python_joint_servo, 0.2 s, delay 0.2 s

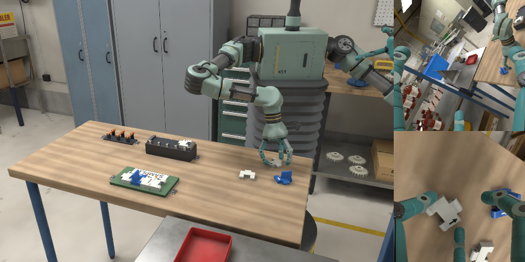R joints 82 37 -102 122 -142 82 -87, 451 -103 933, 24 17 -96, 89 -44 15, 71, tips 0 -44 146, 38 22 146, -38 22 146. L joints 37 43 26 136 -103 98 -137, 377 221 1320, 49 -86 -12, -83 -42 -37, 142, tips 0 82 147, 71 -41 147, -71 -41 147. Torso joints 443. Base. Camera 1535 -383 1571, -90 -2 -43, -2 100 -1
right.servo_j([1.432, 0.645, -1.779, 2.127, -2.487, 1.433, -1.525])
right.gripper.move(0.071)
right.move_thumb(0.000, -0.044, 0.146)
right.move_index(0.038, 0.022, 0.146)
right.move_middle(-0.038, 0.022, 0.146)
left.servo_j([0.646, 0.752, 0.452, 2.366, -1.801, 1.708, -2.395])
left.gripper.move(0.142)
left.move_thumb(0.000, 0.082, 0.147)
left.move_index(0.071, -0.041, 0.147)
left.move_middle(-0.071, -0.041, 0.147)
torso.move(0.443)
base.move(0.000, 0.000, 0.000)

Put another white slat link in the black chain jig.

right.servo_j([1.416, 0.642, -1.785, 2.119, -2.504, 1.423, -1.519])
right.gripper.move(0.065)
right.move_thumb(0.000, -0.041, 0.147)
right.move_index(0.035, 0.020, 0.146)
right.move_middle(-0.035, 0.021, 0.146)
